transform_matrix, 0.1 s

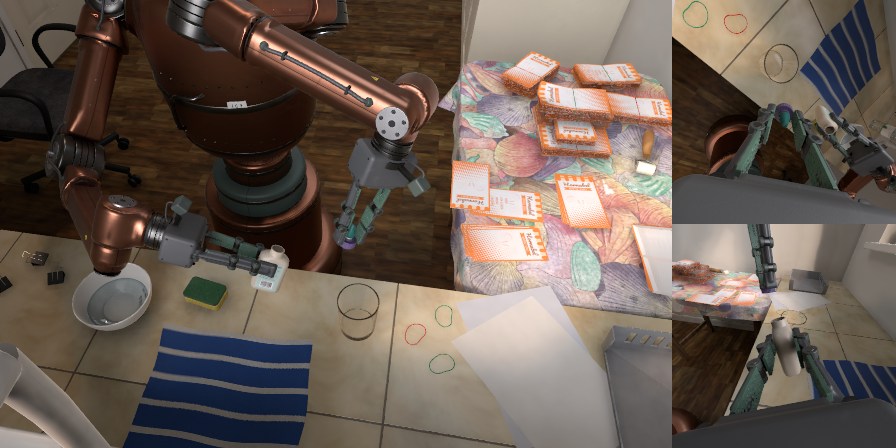R 607 224 166, -7 94 -34, 92 19 34, 29. L 548 374 209, 24 -29 -92, 48 -79 38, 31. Camera 1136 456 925, -64 -12 -76, -17 99 -1
right matrix: -0.379 0.923 -0.065 0.607 0.295 0.188 0.937 0.224 0.877 0.336 -0.344 0.166; gripper: 0.029
left matrix: 0.842 0.480 0.245 0.548 0.536 -0.792 -0.292 0.374 0.053 0.377 -0.925 0.209; gripper: 0.031

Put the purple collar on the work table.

right matrix: -0.386 0.905 -0.179 0.588 0.175 0.262 0.949 0.225 0.906 0.335 -0.260 0.170; gripper: 0.024
left matrix: 0.927 0.332 0.176 0.531 0.369 -0.893 -0.257 0.424 0.072 0.304 -0.950 0.197; gripper: 0.022
